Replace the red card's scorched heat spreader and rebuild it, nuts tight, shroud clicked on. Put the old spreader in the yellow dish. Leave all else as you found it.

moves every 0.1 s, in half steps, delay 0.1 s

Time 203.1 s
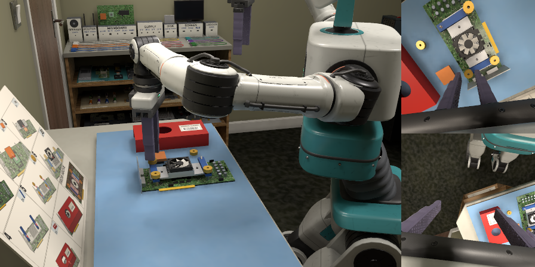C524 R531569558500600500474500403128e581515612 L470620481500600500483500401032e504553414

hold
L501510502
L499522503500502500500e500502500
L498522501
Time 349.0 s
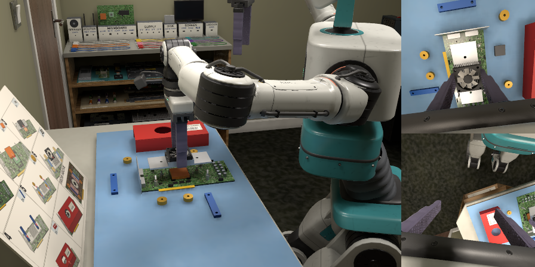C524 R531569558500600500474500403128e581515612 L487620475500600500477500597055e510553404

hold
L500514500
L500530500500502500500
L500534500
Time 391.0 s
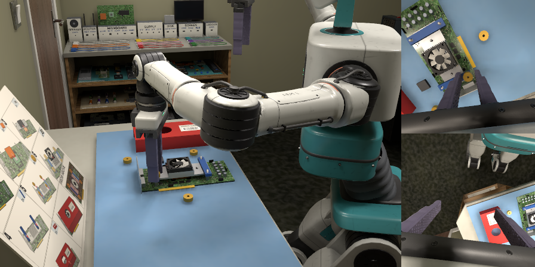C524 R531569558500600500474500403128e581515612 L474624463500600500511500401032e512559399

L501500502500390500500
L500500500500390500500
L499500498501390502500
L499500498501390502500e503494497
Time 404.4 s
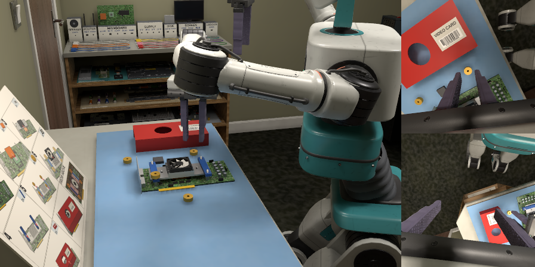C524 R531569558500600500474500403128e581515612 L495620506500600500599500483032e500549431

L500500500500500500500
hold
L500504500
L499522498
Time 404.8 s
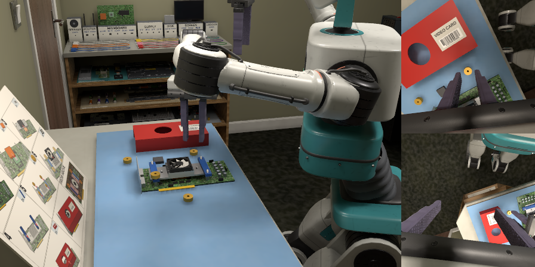C524 R531569558500600500474500403128e581515612 L495620506500600500599500484032e500550431

L499542498
L497544499
L498534501
L500522500
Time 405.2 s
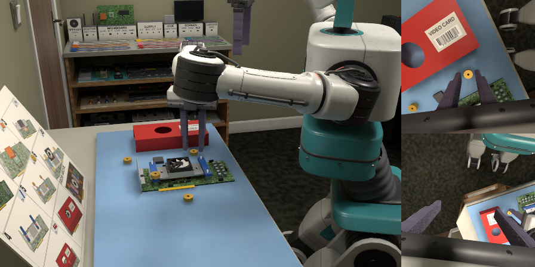C524 R531569558500600500474500403128e581515612 L495629505500600500599500484032e500554431

L502514499500500500480
L500508500
hold
hold
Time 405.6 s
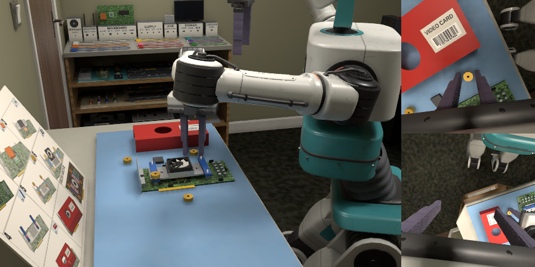C524 R531569558500600500474500403128e581515612 L495631505500600500599500484021e499555431

hold
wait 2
L500492500
L500484500
L500474500
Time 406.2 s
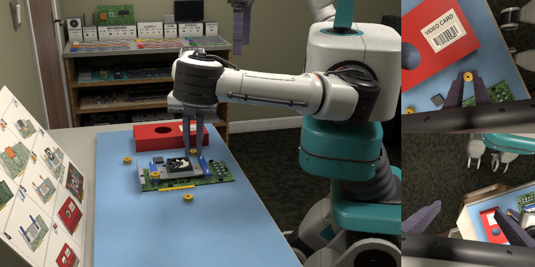C524 R531569558500600500474500403128e581515612 L495630505500600500599500484020e500554431

L500464500
L500458500
L500456500500498500500
L502462495500484500500
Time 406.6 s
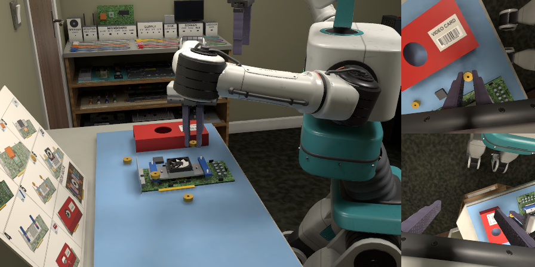C524 R531569558500600500474500403128e581515612 L495622506500600500599500484020e500550431

L502472493500468500500e507476491
L504486488500446500500
L504496483500424500500
L507500480500410500500
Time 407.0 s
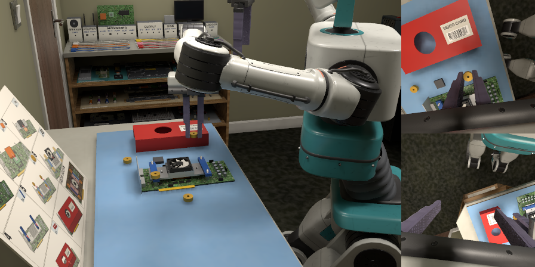C524 R531569558500600500474500403128e581515612 L496617503500600500599500516020e502546428

L507500478500402500500
L507500478500400500500e510482481
L507500478499400498500e512480481
L509500477499400498500
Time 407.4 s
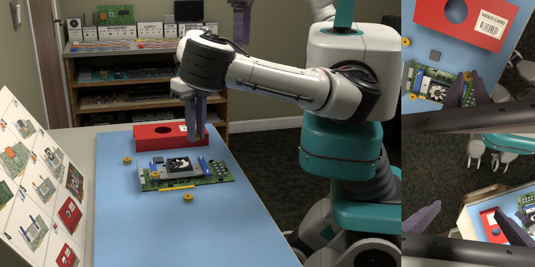C524 R531569558500600500474500403128e581515612 L497616499500600500562500579020e504543423

L507500478500398500500
L507500478498398501500
L507498478498400501500
L507500478500400500500e514482480
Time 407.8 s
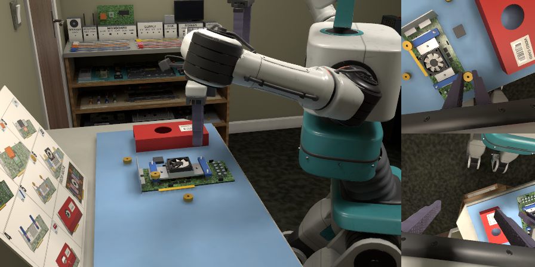C524 R531569558500600500474500403128e581515612 L499617494500600500489500599020e506540419

L507500478500400500500e515480477
L507500478499406498500e513484482
L506502481499416498500
L506510487500436500500
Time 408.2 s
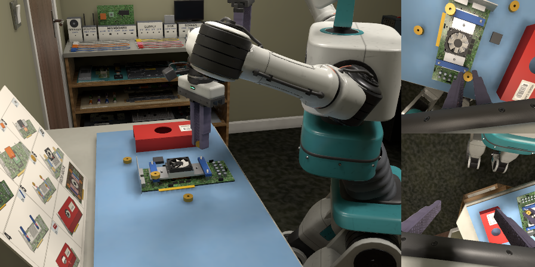C524 R531569558500600500474500403128e581515612 L500617489500600500425500566020e509537415

L503518492500456500500
L500512496500478500500
hold
L500500500
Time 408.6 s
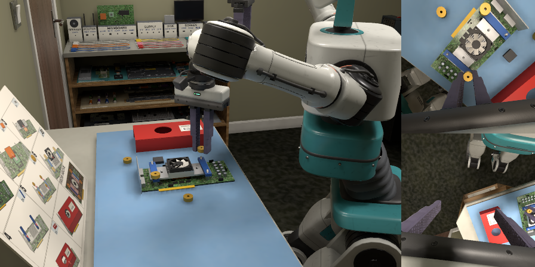C524 R531569558500600500474500403128e581515612 L501619487500600500410500543020e510537414

L500500500500500500500
L500502500
L499510503
L498518505
L497518503
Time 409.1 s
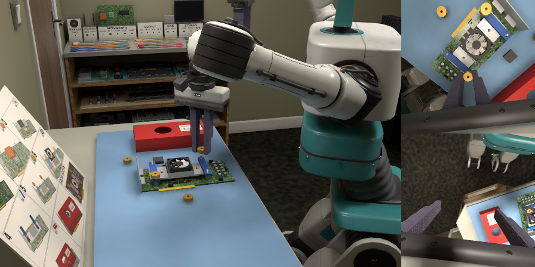C524 R531569558500600500474500403128e581515612 L501621488500600500410500543020e509538415

L501516502
L500512500
L500508500500508500500
L500504500500546500500
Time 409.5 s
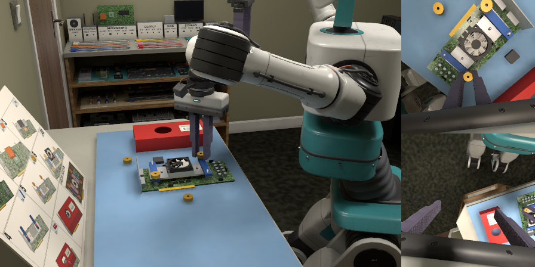C524 R531569558500600500474500403128e581515612 L501624488500600500410500544020e508539415

L500504500500588500500
L500506500500606500500e497512497
L500506500500610500500
L500504500500612500500
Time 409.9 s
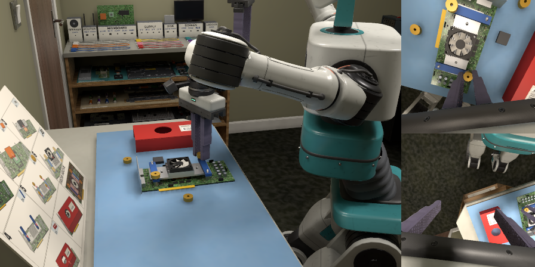C524 R531569558500600500474500403128e581515612 L501624488500600500455500589020e508542415

L500504500500612500500
L498504501500612500500e496514500
L498506501500612500500
L499504503500610500500
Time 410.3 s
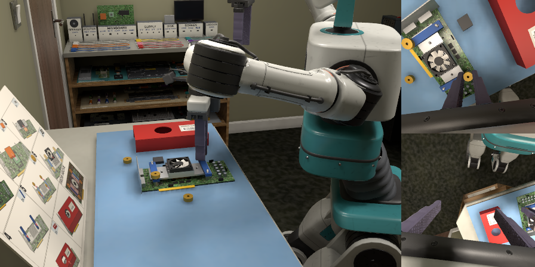C524 R531569558500600500474500403128e581515612 L501624488500600500537500593020e507545414

L499504503500610500500e497512497
L499504503500612500500
L499504503500612500500
L501504502502612499500e499512496
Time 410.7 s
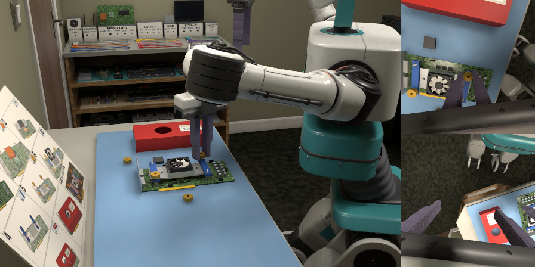C524 R531569558500600500474500403128e581515612 L501624488500600499594500535020e506548414

L501504502502612499500
L501504502500610500500
L501504502500610500500
L501504504500612500500e497510499
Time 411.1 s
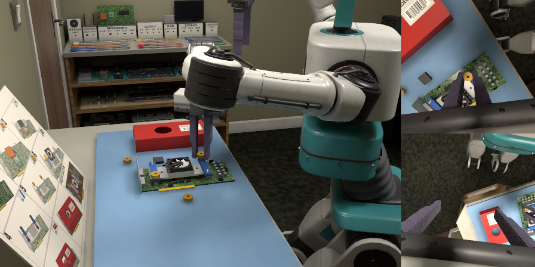C524 R531569558500600500474500403128e581515612 L501624488500600500589500454020e506551413

L501504502500612500500
L501504502500612500500
L503504501500612500500e498508501
L503504501500612500500
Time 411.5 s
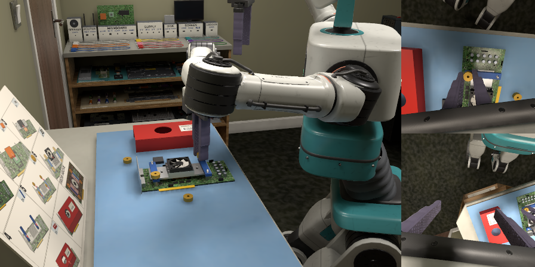C524 R531569558500600500474500403128e581515612 L500624488499600500524500403020e505552413

L503504501500612500500
L503504501499610498500
L503504501499610498500e498506505
L503504501500612500500
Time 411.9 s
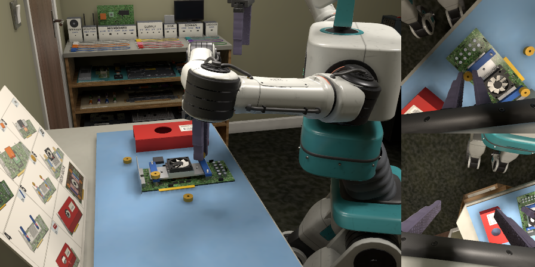C524 R531569558500600500474500403128e581515612 L500624488500600500444500417020e505554413

L502504499500604500500
L502504499500564500500
L502504499500524500500
hold
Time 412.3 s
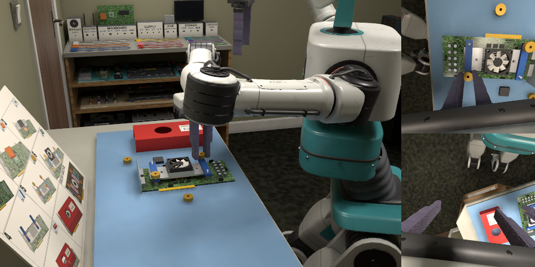C524 R531569558500600500474500403128e581515612 L501624488500600500407500463020e505556413

hold
L502504499500500500512
hold
hold
hold
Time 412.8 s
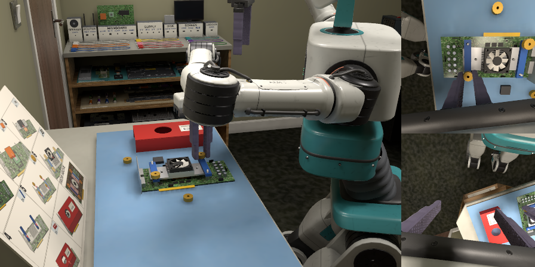C524 R531569558500600500474500403128e581515612 L501624488500600500407500464032e505556413

L498500501500492500500
L498500501500454500500
L500500500500412500500e502488499
L500500500500392500500
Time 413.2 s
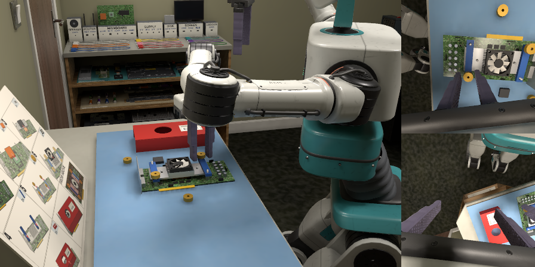C524 R531569558500600500474500403128e581515612 L501624488500600500419500442032e505555413

L500500500500390500500
L500500500500390500500e501488504
L500498500500390500500
L500498500499390498500
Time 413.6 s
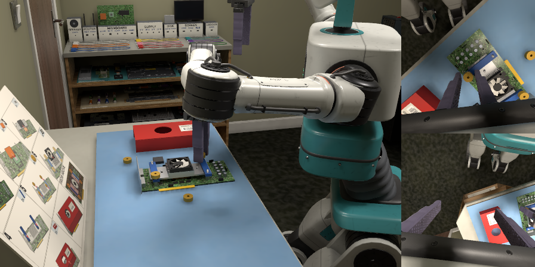C524 R531569558500600500474500403128e581515612 L501624488499600500489500401032e505553413

L500500500502388499500
L500500500500388500500e503486501
L500500500500390500500
L501500502500390500500
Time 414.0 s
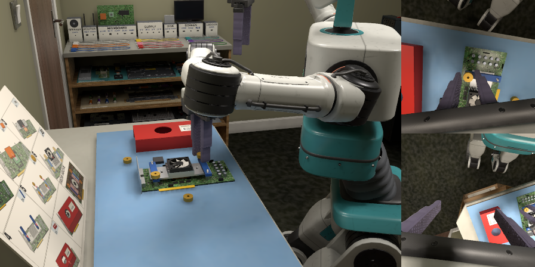C524 R531569558500600500474500403128e581515612 L501624488500600500567500426032e505550414

L502500499500390500500
L499498498500390500500e504486499
L500500500500390500500
L501500502501390502500
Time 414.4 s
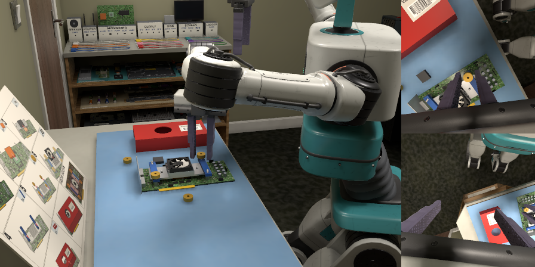C524 R531569558500600500474500403128e581515612 L501624488500600500600500501032e506548414

L500500500500390500500e504486499
L499498498500390500500
L500498500500390500500
L501500502500390500500e504486499
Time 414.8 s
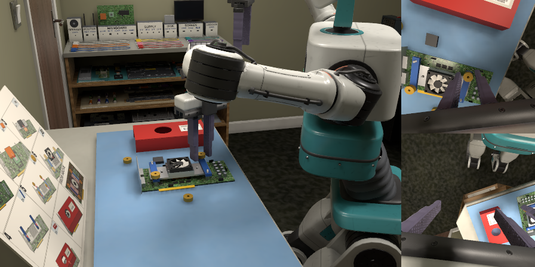C524 R531569558500600500474500403128e581515612 L501624488500600500566500576032e506546414

L500500500500390500500
L500500500500390500500
L500500500500388500500e505482502
L500500500500388500500
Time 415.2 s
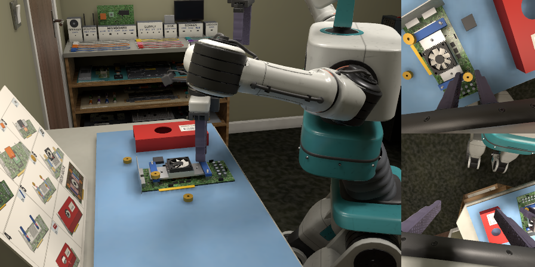C524 R531569558500600500474500403128e581515612 L501624488500600500487500599032e507542415

L500498500500390500500
L500498500500390500500
L500500500500398500480e505482507
L500500500500438500500
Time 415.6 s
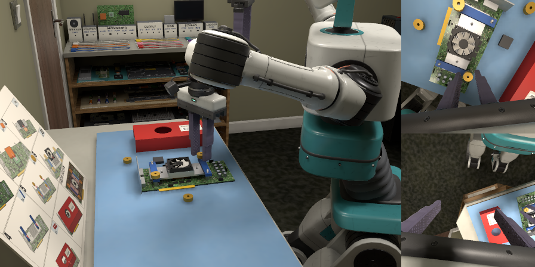C524 R531569558500600500474500403128e581515612 L501624488500600500417500556032e508539415

L500500500500478500500
L500500500
hold
hold
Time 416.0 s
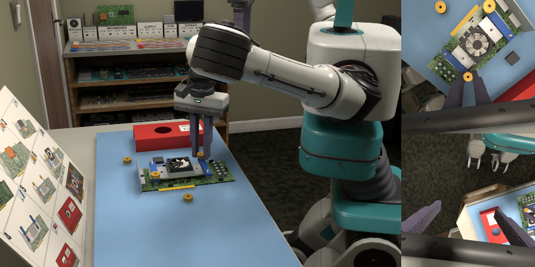C524 R531569558500600500474500403128e581515612 L501624488500600500408500540020e509538415

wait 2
L500500500500548500500
L500500500500594500500
L500500500500608500500
L500500500500610500500e497512497
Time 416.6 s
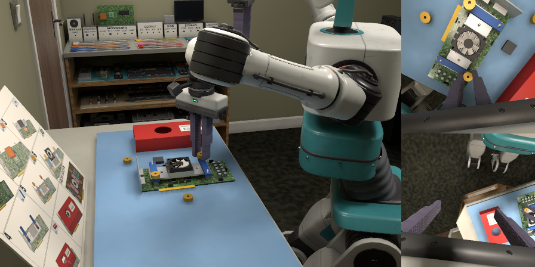C524 R531569558500600500474500403128e581515612 L501624488500600500435500576020e508541415

L500500500500610500500
L500500500500610500500
L500500500500612500500
L500500500500612500500e497510499
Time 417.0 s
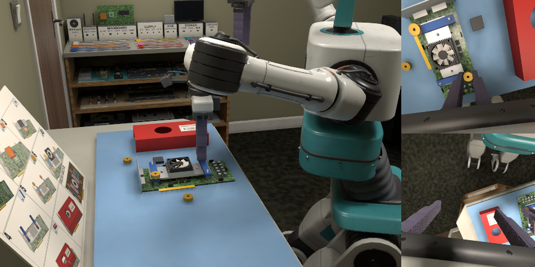C524 R531569558500600500474500403128e581515612 L501624488500600500514500599020e507545414

L499500503500610500500
L499500503500610500500
L500500500501610502500
L501500502501610502500e499508496
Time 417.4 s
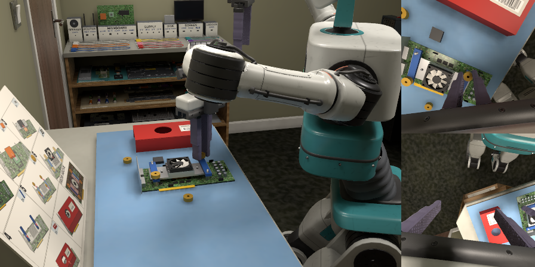C524 R531569558500600500474500403128e581515612 L501624488500600500584500555020e506548414

L501500502500610500500
L501500502500612500500
L501500502500612500500e497512499
L501500502500610500500
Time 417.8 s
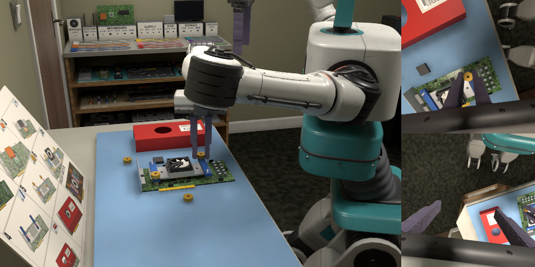C524 R531569558500600500474500403128e581515612 L501624488500600500596500474020e506550413

L501500502500610500500e499506498
L501500502500610500500
L503500501500610500500
L503500501500612500500
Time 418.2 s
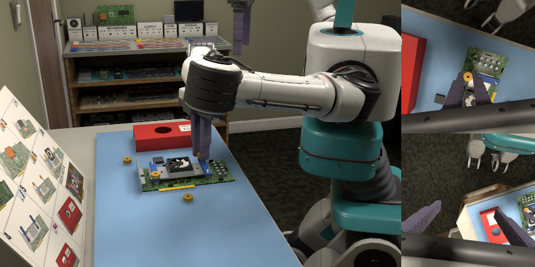C524 R531569558500600500474500403128e581515612 L500624488500600500545500411020e505552413

L503500501500612500500e498506501
L503500501500610500500
L502500499500610500500
L502500499500610500500
